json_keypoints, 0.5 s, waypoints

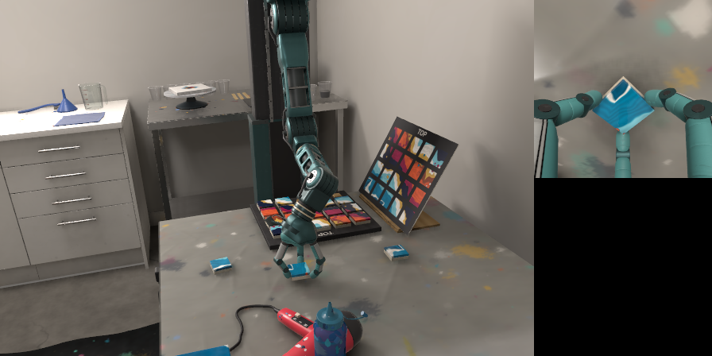R 474 -88 39, 0 0 -100, -25 97 0, 58, tips 0 -37 152, 32 19 152, -33 19 152. Base. Camera 1455 -319 705, -92 15 -37, 18 98 -6
{"arm": {"points": [474.4, -88.2, 158.7, 483.9, -125.9, 38.6, 464.3, -50.4, 38.7], "thumb": [0.0, -36.7, 151.9], "index": [32.5, 18.8, 151.9], "middle": [-32.7, 18.9, 151.9]}, "base": [0.0, 0.0, 0.000]}

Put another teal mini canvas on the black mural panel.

{"arm": {"points": [474.8, -86.7, 194.6, 482.4, -116.8, 74.4, 466.8, -55.6, 74.7], "thumb": [0.0, -30.9, 150.5], "index": [24.9, 14.6, 149.6], "middle": [-24.8, 14.5, 149.6]}, "base": [-0.1, 0.0, 0.000]}
